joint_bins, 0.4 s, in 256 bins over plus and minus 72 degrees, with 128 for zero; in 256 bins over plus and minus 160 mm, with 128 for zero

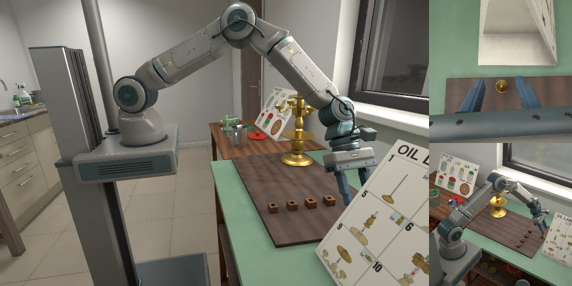R joints 15 58 -14 82 -30 32 -89, 616 -349 96, 3 -50 -87, -100 -5 0, 48. Torso joints 605. Base. Camera 224 -772 422, 10 94 -32, 99 -13 -6

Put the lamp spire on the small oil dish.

128 130 128 127 128 127 129 112 128 128 128 128
